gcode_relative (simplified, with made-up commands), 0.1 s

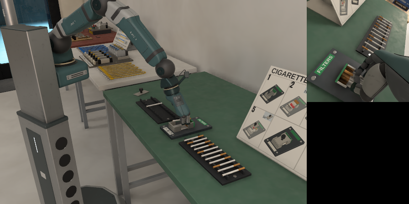R 201 -602 43, 38 25 -89, -43 -81 -41, 0, tips 17 37 106, 19 53 108, 6 43 69. Base. Camera -686 -1253 590, 68 62 -38, 66 -75 -6

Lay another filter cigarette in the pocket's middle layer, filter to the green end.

G91 G1 X0.8 Y0.4 Z-3.3
